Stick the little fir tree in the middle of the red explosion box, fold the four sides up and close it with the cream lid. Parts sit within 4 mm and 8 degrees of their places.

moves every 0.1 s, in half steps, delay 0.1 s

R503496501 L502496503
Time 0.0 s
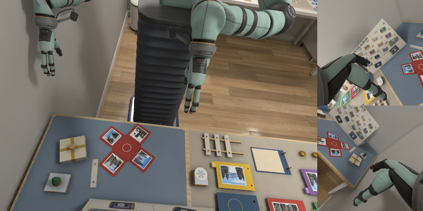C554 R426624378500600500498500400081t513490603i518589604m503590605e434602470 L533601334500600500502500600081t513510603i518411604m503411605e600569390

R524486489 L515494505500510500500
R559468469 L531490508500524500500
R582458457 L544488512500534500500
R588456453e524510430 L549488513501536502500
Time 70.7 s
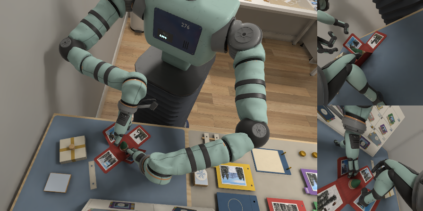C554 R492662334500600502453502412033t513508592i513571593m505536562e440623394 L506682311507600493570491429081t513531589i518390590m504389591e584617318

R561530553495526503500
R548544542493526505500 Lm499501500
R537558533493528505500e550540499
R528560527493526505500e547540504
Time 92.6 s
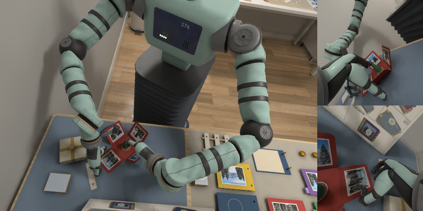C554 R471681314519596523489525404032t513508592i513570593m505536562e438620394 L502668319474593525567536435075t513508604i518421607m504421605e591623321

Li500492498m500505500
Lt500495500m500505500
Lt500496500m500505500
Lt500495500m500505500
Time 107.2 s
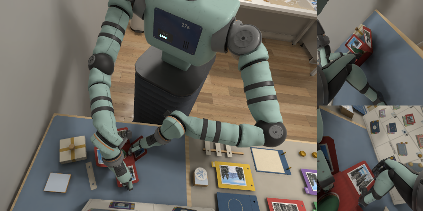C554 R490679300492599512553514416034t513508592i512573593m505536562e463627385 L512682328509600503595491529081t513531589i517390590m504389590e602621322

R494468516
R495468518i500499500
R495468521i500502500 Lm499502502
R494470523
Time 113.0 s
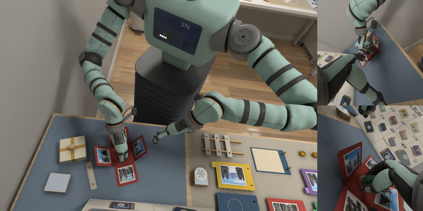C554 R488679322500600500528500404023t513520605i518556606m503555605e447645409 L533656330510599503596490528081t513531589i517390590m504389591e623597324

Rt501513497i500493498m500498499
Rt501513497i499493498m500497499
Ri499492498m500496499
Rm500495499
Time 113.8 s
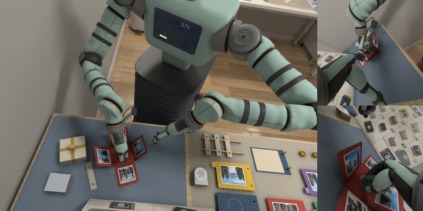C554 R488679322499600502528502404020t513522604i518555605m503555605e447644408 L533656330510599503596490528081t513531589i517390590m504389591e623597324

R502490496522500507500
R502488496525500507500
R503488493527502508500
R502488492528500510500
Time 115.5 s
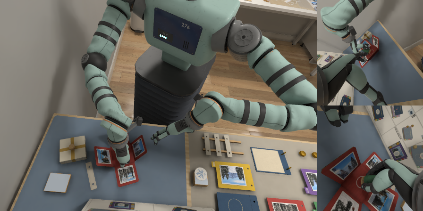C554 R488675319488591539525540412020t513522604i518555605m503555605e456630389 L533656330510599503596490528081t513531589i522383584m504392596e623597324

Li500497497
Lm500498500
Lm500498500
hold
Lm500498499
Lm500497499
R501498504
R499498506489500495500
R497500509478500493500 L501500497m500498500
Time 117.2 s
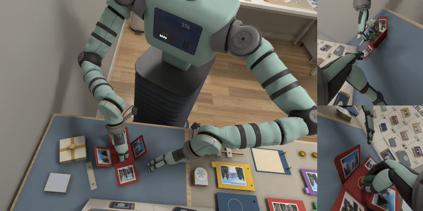C554 R488677321499600502529502404020t513522604i518555605m503555605e447643407 L532673310506600502595494529081t513531589i522380582m504380592e621606325

L488530496m500497498
hold
Rt500512497m501495498 Lm500498498
Lm500497498
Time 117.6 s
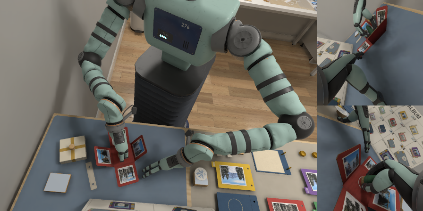C554 R488677322500600500529500404020t513522604i518555605m503555605e447644408 L529680309505600502595495529081t513531589i522380582m504376590e618612324

hold
L498496501m500498498
R499498503 Lm500498498
R498502504
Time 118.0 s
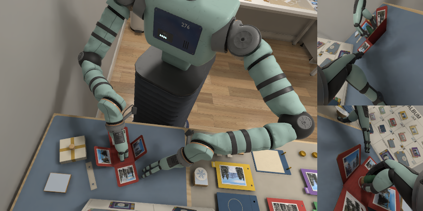C554 R488677322500600500529500404020t512522604i518555605m504555605e447644408 L529680309505600502595495529081t513531589i522380582m504373588e618612324

R498506504
R499506503
R499504503 Lm500499499
R499504503
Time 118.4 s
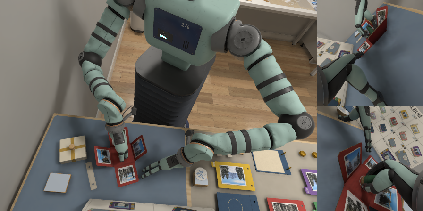C554 R488679322500600500529500404020t512522604i518555605m504555605e447645409 L529680309505600502595495529081t513531589i522380582m504371586e618612324

R499504503 Lm500499499
Lm500498498
hold
Lm500498498
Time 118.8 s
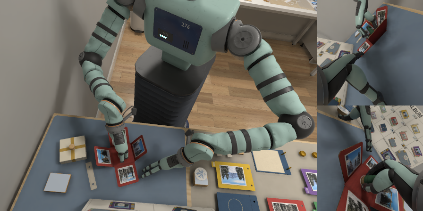C554 R488679322500600500529500404020t512522604i518555605m504555605e447645409 L529680309505600502595495529081t513531589i522380582m504369584e618612324

hold
R499500503 L497498502
R499496503 L494502502m500501501
R499492503496500498500 L493504500m500502502
R499490506488500496500 L493504500500498500500
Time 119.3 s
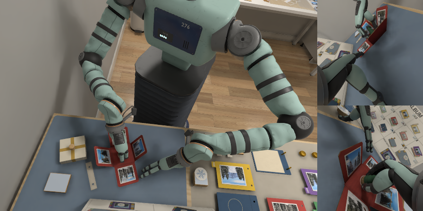C554 R488679322500600500529500404020t512522604i518555605m504555605e447645409 L528681309505600502595495529081t513531589i522380582m504369583e617613324

R498488508482500495500 L494502502m500502502
R497488509481500494500
R497490509478500493500
R497490509478500493500
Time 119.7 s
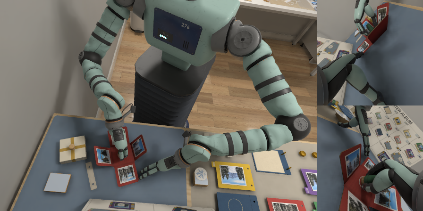C554 R488677323504599486529486405020t512522604i518555605m504555605e445648416 L527682308505600502595495530081t513531589i522380582m504371585e616614324

R498492508484500494500
hold
R499498503497500499500
hold
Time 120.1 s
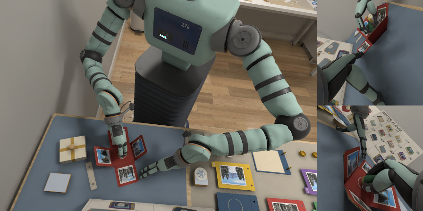C554 R487676323507597477528476407020t512522604i518555605m504555605e445650420 L527682308505600502595495530081t513531589i522380582m504371585e616614324

hold
R501472497512500504500t502511497i500494499 L499498503
R501448494526500509500
R503438493531500510500t502510497
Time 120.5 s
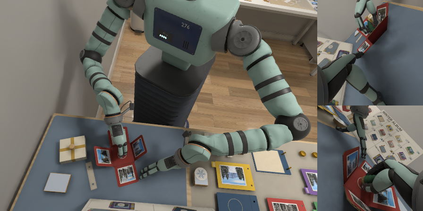C554 R487672323505598483529482406020t513522604i518555605m504555605e444646414 L527682308505600502595495530081t513531589i522380582m504371585e616614324

R503446493530500508500m500496498
R502486496518500505500
R501532502
R501550504t500510498
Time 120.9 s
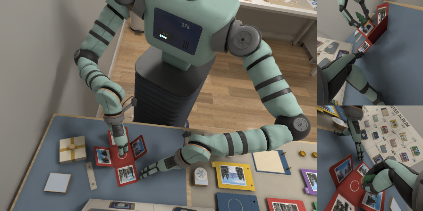C554 R488667322500600500529500404020t513522604i518555606m503555605e445641406 L527682308505600502595495530081t513531589i522380582m504371585e616614324

R498550504t500509498i499494498
R499538503
R499524503
R499512503
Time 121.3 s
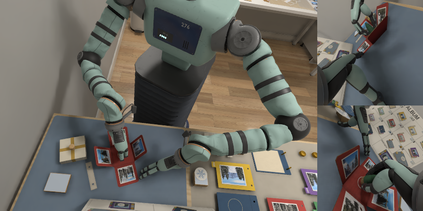C554 R488677322500600500529500404020t513522604i518555605m503555605e446644409 L527682308505600502595495530081t513531589i522380582m504371585e616614324

R499506503
R499506503
R499506503
hold
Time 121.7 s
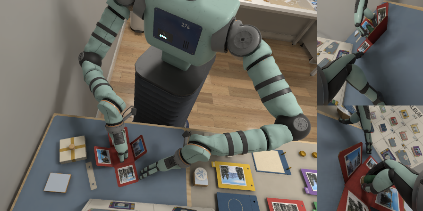C554 R488679322500600499529499404020t513522604i517555605m503555604e447645409 L527682308505600502595495530081t513531589i522380582m504371585e616614324

hold
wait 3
R499500503
R499494503
R499488503
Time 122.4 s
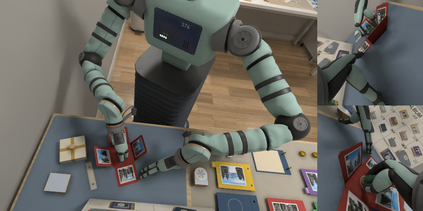C554 R488679322500600500529500404020t513522604i517555605m503555604e447645409 L527682308505600502595495530081t513531589i522380582m504371585e616614324

R499484503
R499488503
hold
hold
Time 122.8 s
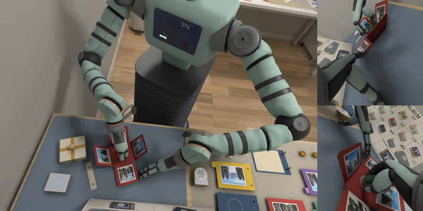C554 R488677322500600500529500404020t513522604i517555605m503555604e446644409 L527682308505600502595495530081t513531589i522380582m504371585e616614324

hold
R498496504497506495500 L499496498498506501500
R497494507492512491500 L497494492498510501500
R500492510488518494500 L493494483499516498500
R501492512487524495500 L489496476499524498500
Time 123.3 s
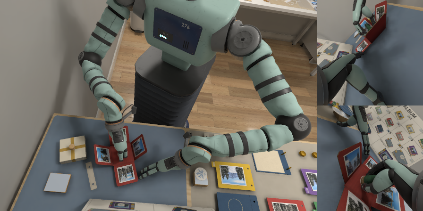C554 R488677322504600496523495403020t513522604i517555605m503555604e447647412 L527682307505600501597495525081t513531589i522380582m504371585e615612323

R501494512485528496500 L483496473500528500500
R504496512484528499500 L481496472500528500500
R504496512486528500500 L481496472500528500500
R504496512486528500500 L477498474500528500500
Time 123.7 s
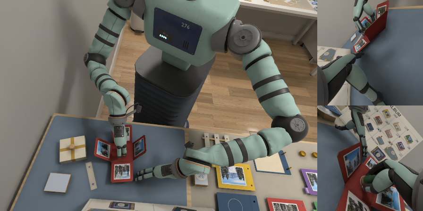C554 R488676324504599485505485401020t513522604i517555605m503555604e450652417 L524682301506600500600494507081t513531589i522380582m504371585e610612321

R502496511488526501500 L474500479498524501500
R501496509493522500500 L475502485498520501500
R502498506496512501500 L477500494498512501500
L477498502
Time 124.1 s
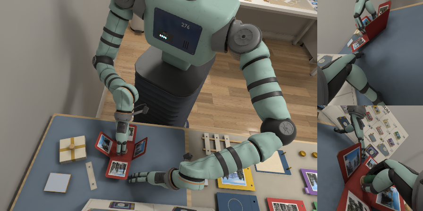C554 R488675325501597476485477404020t513522604i517555605m503555604e458658422 L518683296505600500599495487081t513531589i522380582m504371585e601615319

L472498505
L470498506499500498500
L480496506
R499496503
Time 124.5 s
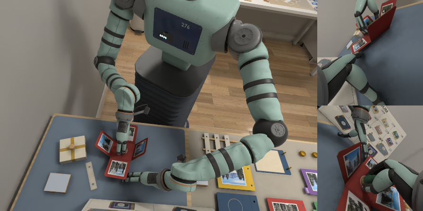C554 R489676325500597476485476404020t513522604i517555605m503555604e458658422 L512683296505600499599495486081t513531589i522380582m504371585e596616318

hold
hold
R499502503503500501500 L499498503
R499506503
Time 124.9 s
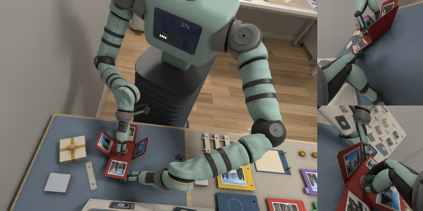C554 R489676326500597476485476404020t513522604i517555605m503555604e458658422 L512683296505600499599495486081t513531589i522380582m504371586e596616318

hold
hold
hold
Rt500505499i500498500m500498500
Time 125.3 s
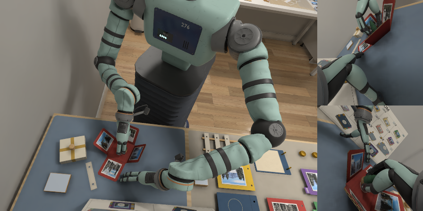C554 R489677326500597477485477404020t513522604i517555605m503555604e458658422 L512683296505600499599495486081t513531589i522380582m504371586e596616318

Rt500499500i500499500m500499500
Ri500501500m500501500
Rt500498500i500501500m500502500
Rt500498500i500503500m500503500
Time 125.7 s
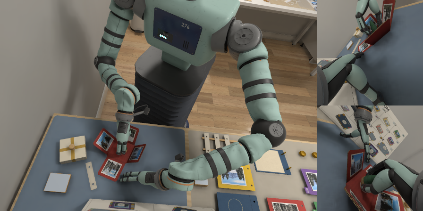C554 R489677326500597477485477404023t513520604i518556605m503556605e458658422 L512683296505600499599495486081t513531589i522380582m504371586e596616318

Rt500498500i500503500m500503500
Rt500492500i500509500m500508500
Ri500510500m500509500
Rt500494500
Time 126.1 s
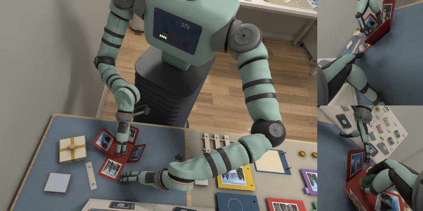C554 R489677326500597477485477404034t513515604i518562606m503562605e458658422 L512683296505600499599495486081t513531589i522380582m504371586e596616318

hold
hold
Rm500501500
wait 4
R499498498506500501500
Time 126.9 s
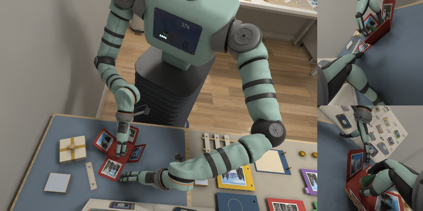C554 R489677326500597477485477404044t513511604i518568605m503568605e458658422 L512683296505600499599495486081t513531589i522380582m504371586e596616318

R499500496512498504500e495486472
R501502494517498503500e488478465
R499502496517500500500e489478466
R499504498519500499500e491480470
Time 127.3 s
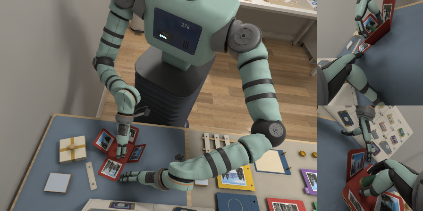C554 R488678325498599487486487402044t513511604i518568605m503568605e457655416 L512683296505600499599495486081t513531589i522380582m504371586e596616318

R499504498518500497500
R499502498515500497500e493482476
R498504501509500499500
R499502503504500499500e488488489
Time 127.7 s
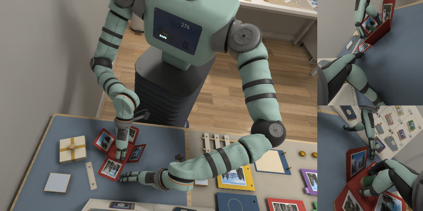C554 R488679324500600499486499401044t513511604i518568605m503568605e456651411 L512683296505600499599495486081t513531589i522380582m504371586e596616318

R499500503e491492494
hold
hold
Ri500499500
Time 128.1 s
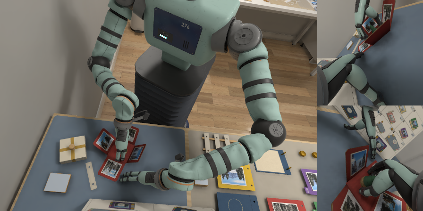C554 R488679324500600500486500401044t513511604i518568605m503568605e455650411 L512683296505600499599495486081t513531589i522380582m504371586e596616318

L493480505
R499502503 L484452509
L482450510
L491474504
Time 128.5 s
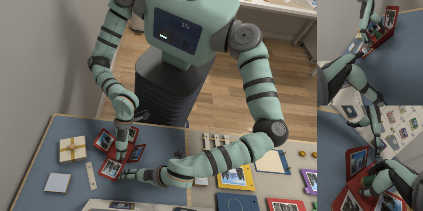C554 R488679324500600500486500401044t513511604i518568605m503568605e455650411 L510677297505600499599495486081t513531589i522380582m504371586e596614318

hold
hold
L499496503
Li500501501m500501501
Lt500496504i497507508m499516513
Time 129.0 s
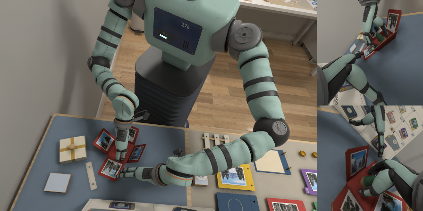C554 R488679324500600500486500401044t513511604i518568605m503568605e455650411 L509675297505600499599495486081t513531589i522380582m504371586e595612317

Lt502489509i494515514m499561518
Lt501484512i492523517m501585490
Ri500498500 Lt501484510i494523514m502570466
Lm502532463
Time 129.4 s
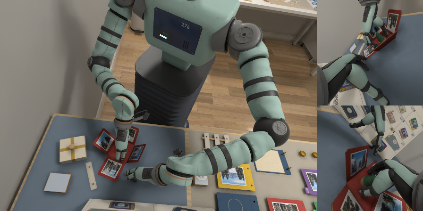C554 R488679324500600500486500401044t513511604i518568605m503568605e455650411 L509675297505600499599495486075t514517601i514402600m504456584e595612317

Lt499494502i499509504
Lt499497501i499504502m501502494
Lm500500495
hold
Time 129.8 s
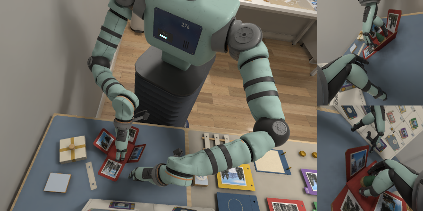C554 R488679324500600500486500401044t513511604i518568605m503568605e455650411 L509675297505600499599495486061t513511603i513410604m505464565e595612317

Rt501500500 L492496503501502502500t500491501i500509501
L476496504502506506500t500488497i500512497
L463496506501508509500t500485491i500511494
L457496508501510509500t500489488i500509489
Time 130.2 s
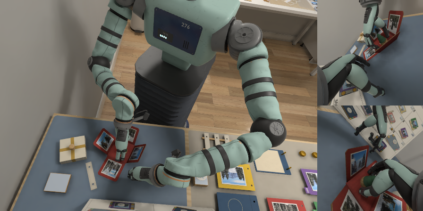C554 R488679324500600500486500401044t513511604i518568605m503568605e455650411 L504675298501600500598499482042t513498601i513423602m505463562e592614317

L458496510503510508500t500494498i500503500
L458496510501510509500t500502500i500499499
L457496508501510509500t500501499i500501498
L459496507501510509500t499497497i500504497
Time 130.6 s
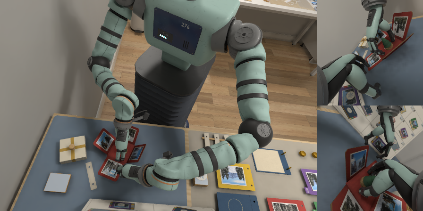C554 R488679324500600500486500401044t513511604i518568605m503568605e455650411 L496675299496600502597504475037t513494597i513426599m505463562e586617318

L459496507501510509500t500493498i501507499m501500497
L457496508501508509500t500499497i500501496m501500500
L460500508501508509500t500502501i500499500m500500501
L468506507500506507500t499504500i499496499
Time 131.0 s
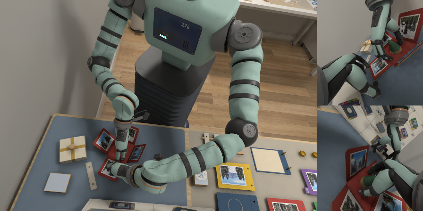C554 R488679324500600500486500401044t513511604i518568605m503568605e455650411 L485675300489599504594512468032t513491593i513430594m505463562e575621320

Rt500500501 L476516507501504504500t500501498i500499498
L485522506
Ri499498500 L493524505
L498520504
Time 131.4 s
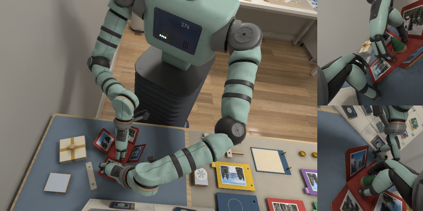C554 R488679324500600500486500401043t513511605i518567605m503568605e455650410 L481680301487599505593514466033t513492592i513430592m505463562e570624322

L501512502e492502503
Ri500499500 Le494498499
L498498501
Rt500499499 L499498503
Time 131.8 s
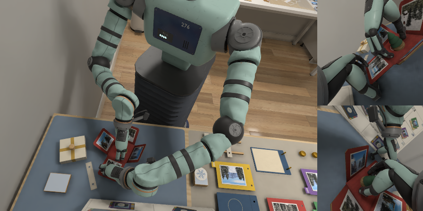C554 R488679324500600501486501401043t513511605i517566605m503568605e455650410 L481682301487599505593514466033t513492591i513430592m505463562e570624323

Ri501500500
L501496502501500504500t499500501
L501494502504500512500
Ri500501500 L503494501506500520500
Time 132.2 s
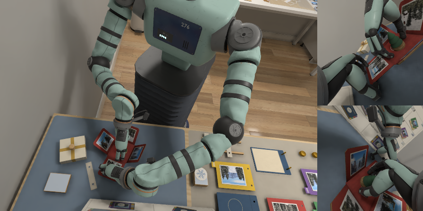C554 R488679324500600500486500401044t513511604i518567605m503568605e455650411 L481681301483598506592518466033t513492592i513429592m505463562e571625323

L503494501508500522500
L503494501507500517500
Rt499500500 L501496502504500509500t500501500
Rm501500501
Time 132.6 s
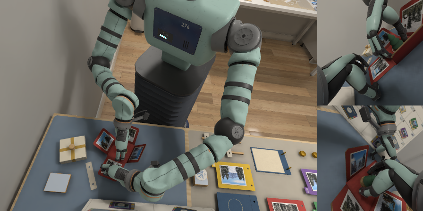C554 R488679324500600500486500401044t513511604i518567605m503568605e455650411 L481681301472595510589530467033t512492592i513429592m505463562e573629325

Ri500501501
hold
Ri500502501 L499500503
Ri500502500 L496500505t501500500
L493500505
Rt501500500 L492498506
